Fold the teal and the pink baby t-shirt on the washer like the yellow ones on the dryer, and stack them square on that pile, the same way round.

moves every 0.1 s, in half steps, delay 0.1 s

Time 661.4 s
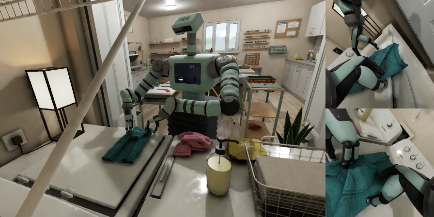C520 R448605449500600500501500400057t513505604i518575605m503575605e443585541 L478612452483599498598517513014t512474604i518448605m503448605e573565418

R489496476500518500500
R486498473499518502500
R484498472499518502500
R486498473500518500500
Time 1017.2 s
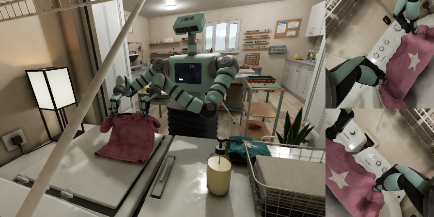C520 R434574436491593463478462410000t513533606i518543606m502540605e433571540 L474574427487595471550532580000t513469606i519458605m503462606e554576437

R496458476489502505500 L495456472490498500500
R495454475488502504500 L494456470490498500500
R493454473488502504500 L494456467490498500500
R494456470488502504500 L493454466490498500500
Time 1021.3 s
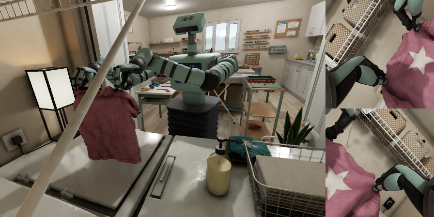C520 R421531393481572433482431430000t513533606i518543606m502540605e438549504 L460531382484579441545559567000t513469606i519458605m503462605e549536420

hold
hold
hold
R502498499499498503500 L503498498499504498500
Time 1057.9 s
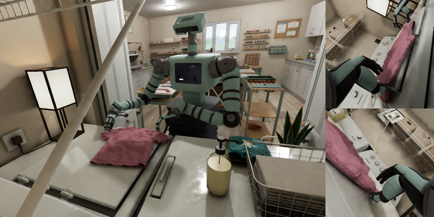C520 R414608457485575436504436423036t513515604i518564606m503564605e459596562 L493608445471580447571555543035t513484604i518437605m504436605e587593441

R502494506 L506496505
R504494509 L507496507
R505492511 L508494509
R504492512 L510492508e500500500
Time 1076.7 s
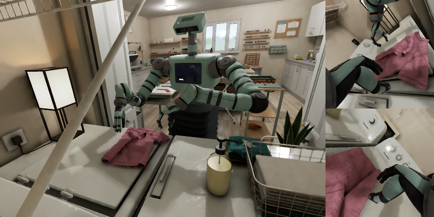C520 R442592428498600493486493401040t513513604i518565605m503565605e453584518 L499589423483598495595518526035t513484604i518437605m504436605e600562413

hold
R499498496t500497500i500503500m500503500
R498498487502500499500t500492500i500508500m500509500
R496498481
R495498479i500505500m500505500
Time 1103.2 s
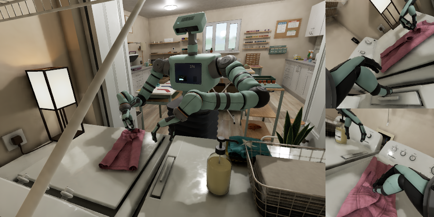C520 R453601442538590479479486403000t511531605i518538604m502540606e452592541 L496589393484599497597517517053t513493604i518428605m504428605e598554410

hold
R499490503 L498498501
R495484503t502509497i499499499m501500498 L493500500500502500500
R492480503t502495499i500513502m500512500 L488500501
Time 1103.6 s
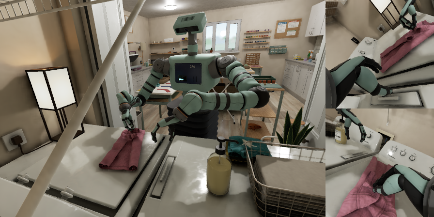C520 R453600442538590479479486403000t511531605i518538604m502540606e452592541 L495590393484599497597517517053t513493604i518428605m504428605e598554410

R491480504t502484500i501524502m501522500 L486500500
R489480505501500502500t502481499i500524501m500522500 L486500500
R491482504502498506500t500486500i500518499m501515500e493494493 L486500500
R491484504500498507500i499509498m501507499 L483502500500502500500
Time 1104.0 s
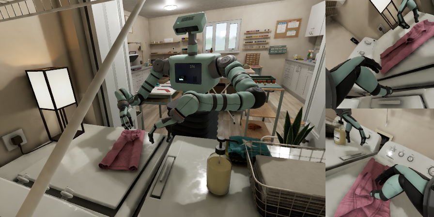C520 R450596442537591479479486403031t513517605i518559606m502562606e449589541 L492590393484599497597516516053t513493604i518428605m504428605e594555410

R489484505501500509500 L482502498
R488484504503500508500 L480502499499502498500
R488484504503498508500 L481502501
R488484504501498509500 L480502499
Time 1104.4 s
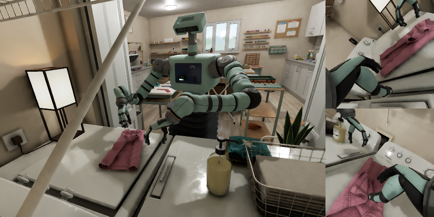C520 R447594443531593481481486403040t512513605i517565605m503566605e447588540 L488592392485599498598516515053t513493604i518428605m504428605e590555410

R488486504501500509500 L480502499500502500500
R488488504501500509500 L482502498
R490490502503498508500 L482502498
R492490503503498508500 L483502500500500500500
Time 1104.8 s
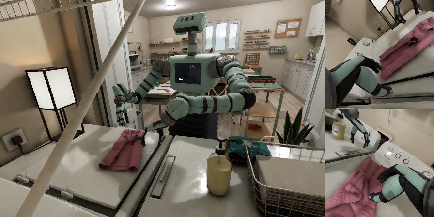C520 R444591443525595482483486402040t512513605i517565605m503566605e445585540 L483593392485599498598515514053t513493604i518428605m504428605e585555411

R492492503501500509500 L484502501
R492494503500500507500 L487500499499502498500
R492494503501498504500 L487500499
R494496502501498504500 L490500500500500500500
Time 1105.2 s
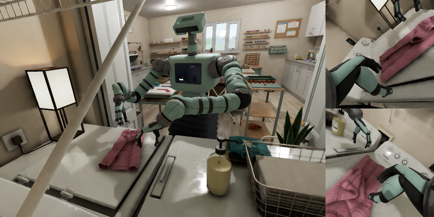C520 R442590444520596483484487402040t512513605i517565605m503566605e443584539 L479594391486599498598514513053t513493604i518428605m504428605e580555412

R497496502501500504500 L493498500
hold
R501496502 L501498502
hold
hold
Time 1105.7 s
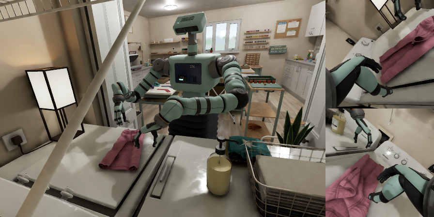C520 R441590444518597484485487402040t512513605i517565605m503566605e442583539 L478594391486599498598514513053t513493604i518428605m504428605e578555412

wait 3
L503496501
hold
hold
R508498502502500503500t500503500i500498500m500498500 L497498502t500496500i500503500m500503500
R513498501503500505500t500505499m500499500 L491498501501502497500t500494500i500506500m500505500
R517496500502502506500t501512498i500494499m500497499 L488498501m500505500
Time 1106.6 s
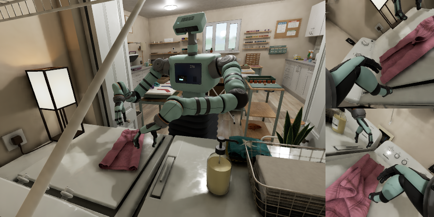C520 R441591444517597485485488402038t513514605i517565605m503565605e442583539 L477594391486599498598514513050t513492604i518429605m504430605e577555412

R519496499502502506500t500501500i501500500m500500501 L487498502t500495500i500505500m500505500
R520498501503502508500t501508499i500495500m500497500 L485498503499502498500t500496500i500505500m500505500
R522500500503500508500t500496501i500501501m500499501 L484500501t499500500i500501500m500501500
R524502500503500508500m500499500 L481500501501502497500t500495500i500504500m500502500
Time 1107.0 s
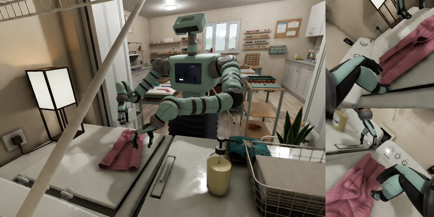C520 R445591444512598487484489402028t513522604i518561605m503563605e443583538 L474595391488599499599512511037t513486604i518436605m504436605e573555413

R524502500504502509500 L481502501501502497500t500499500i500502500
R524504500505502511500 L481504501501502497500t500495499i500503499m500503499
R524504500505502511500 L483506500501502497500t500499500i499500500m500501500
R524504500505502511500 L484506501499502498500i500499500
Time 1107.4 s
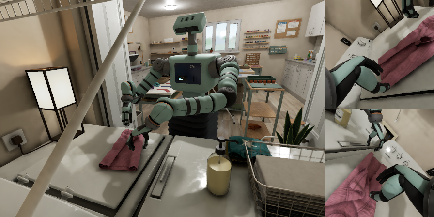C520 R450592443504599490484491402033t513517605i518562605m503563605e444584536 L469596390490600500599510510032t513483604i518439605m504438605e567554415

R524506500505502511500 L484508501499502498500t500501500
R523508501505502511500 L486508500499502496500t500501500
R520508501505502511500 L487508502499504496500
R520510501505502511500 L490510502
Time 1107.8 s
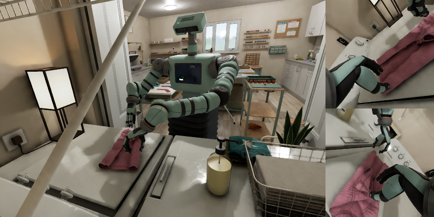C520 R454594443496600494483493402033t513517605i518562605m503563605e446585534 L465599390493600500599507508033t513483604i518438605m504438605e560553418

R520510501504502512500 L491510501501502497500
R517510500504502512500 L492510503501502497500
R516512501505502511500 L495512503501502497500
R513512501503502508500 L496512501
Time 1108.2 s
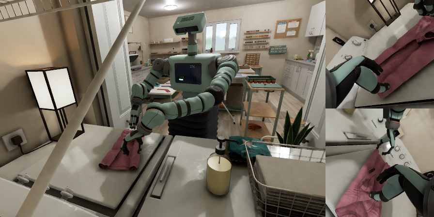C520 R457597443487599497482495402033t513517605i518562605m503563605e448586532 L463602390495600500600505506033t513483604i518437605m504438605e555553420

R511514502502502506500 L496512501499500498500
R511518502503502505500 L498514501498500497500
R509520503503502505500 L499516503
R508518502 L499514503501502497500
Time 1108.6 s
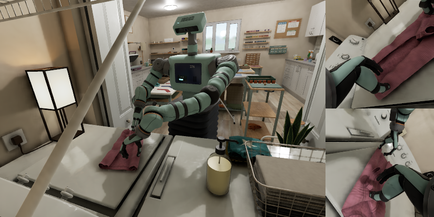C520 R459601443482598500480496402033t513517605i518562605m503563605e450588531 L462606390497600500600503505033t513483604i518437605m504438605e551553423

R508518502501500504500 L502512503
R506516501501500504500 L502510503
R504512502502502503500 L502508503
R504506502 L502502503
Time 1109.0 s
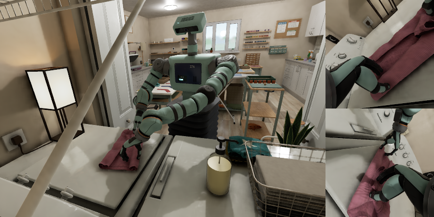C520 R460606443479598501480497402033t513517605i518562605m503563605e451589532 L461609390498600500600502504033t513483604i518437605m504438605e548553426

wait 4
L504496502
hold
L504494502
hold
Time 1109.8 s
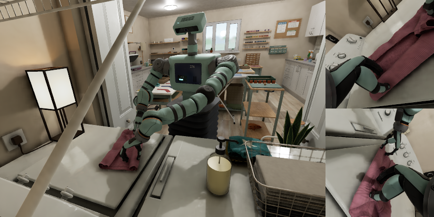C520 R460606444479598502479497402033t513517605i518562605m503563605e452589531 L461610390498600500600502505033t513483604i518437605m504438605e547553426

hold
hold
R501498502t500505500i500495500m500495500 L505498504t500495500i500504500m500505500
hold
Rt500505500i500495500m500495500 L504498502499500503500i500504500m500505500
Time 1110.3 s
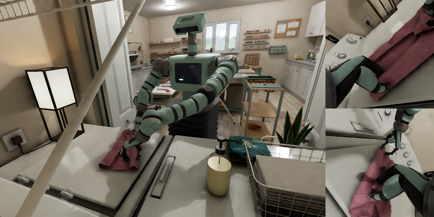C520 R460607444479598502479497402028t513519605i517560605m503560605e452589532 L462610390498600500600502505029t513481604i518439605m504440605e547553426

Rt500505500i500495500m500495500 Lt500496500i500504500m500505500
R503498501t500504500i500495500m500495500 L504498502499500503500i500504500m500505500
Rt500504500i500494500m500495500 L503498505499500503500t500496500i500504500m500505500
R501498502t500504500i500494500m500495500 L503498505499500503500t500496500i500504500m500505500
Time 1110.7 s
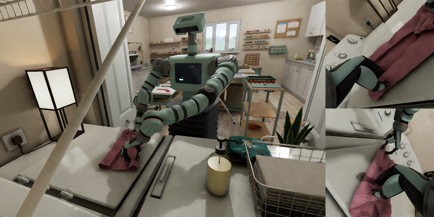C520 R460607444479598502479497402017t513525605i517554605m503554605e452589532 L461610390496600500600504505019t513477604i518444605m504446605e548554425

R501498502t499505500i500494500m500495500 L504498502499500503500t500496500i500504500m500505500
Rt499505500i500494500m500494500 L504498502501500504500t500496500i500504500m500505500
R501498502t500505500i500494500m500494500 Lt500496500i500504500m500506500
Rt500505500i500494500m500494500 Lt500496500i500504500m500506500
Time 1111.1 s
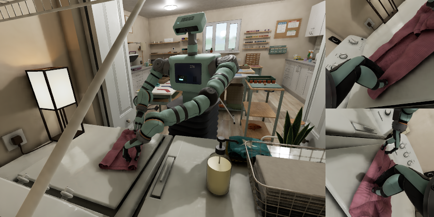C520 R460607444479598502479497402005t512530605i518547606m503548606e452589532 L461610390494600500600506505009t513472604i518449605m504452606e550555425

Rt500505500i500493499m500494500 Lt500496500i500504500m500506499
Rt500506500i500493498m500494500 Lt500496500i500504500m500506499
Rt500507499m500494499 Lt499495500i500504500m500505500
R503498501i500496499m500498499 Lt499495500i500505500m500504500
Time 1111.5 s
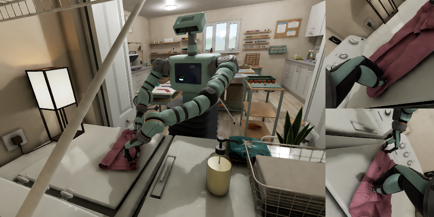C520 R460607444479598502479497402000t512532606i518543606m503542607e452589532 L462610390494600500600506505000t513469605i518454605m504458606e550556425

Rt502515495i499491496m501495497 Lt500493500i500505500
Rt503523490i498485493m501492495 Lt500492499i500506499
Rt503529487i497482491m501490494 Lt500496498i500506498
Lt501486495i499508497m500506496
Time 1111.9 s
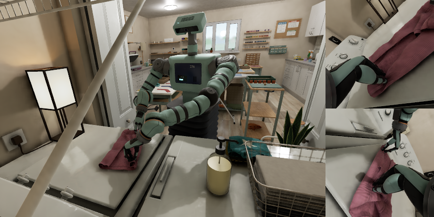C520 R460607444479598502479497402000t512533606i518542606m503541606e452589532 L462610390494600500600506505000t513468606i519456606m503459607e550556425

Lt502477491i498512495m501509495
Lt503470487i497516492m501511494
hold
hold
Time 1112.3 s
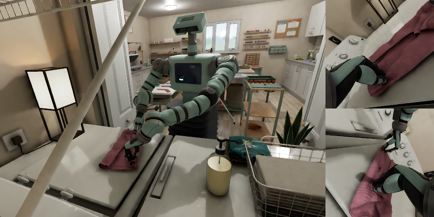C520 R460607443479598502479497402000t511534605i518541605m503541606e452589532 L462610390494600500600506505000t513467606i519458606m504460606e550556425

hold
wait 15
R499494503499500498500 L501494502499500503500
R497490502498500497500 L499492503499500506500
R497488502497500495500 L499490503499500506500
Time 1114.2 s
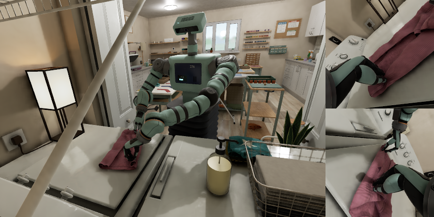C520 R460607444479598501479497402000t511534605i518541605m503541606e452589532 L461610390493600500600507505000t513466606i519458605m504460606e550556425

R495488503498500494500 L498490504498500508500
R495488503497500492500 L497488502498500508500
R494486502497500492500 L497486502498500508500
R492486503497498492500 L497486502500500510500
